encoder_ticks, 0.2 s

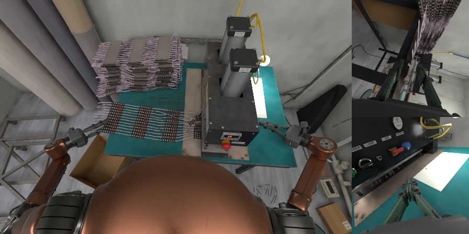R joints 2 29 33 78 -88 87 -86, 505 -433 862, 57 73 -37, 79 -62 0, 0. L joints -10 48 -9 70 -28 64 -32, 464 433 803, 63 -76 -14, 9 -10 99, 42. Torso joints 411. Camera 86 4 1692, 46 3 -89, 7 -100 0
2071,2374,2422,2931,1049,3041,1068,0,1932,2600,1944,2847,1730,2774,1685,42,411

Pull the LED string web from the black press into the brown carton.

2071,2374,2422,2931,1050,3041,1068,0,1935,2598,1941,2856,1724,2760,1688,39,411
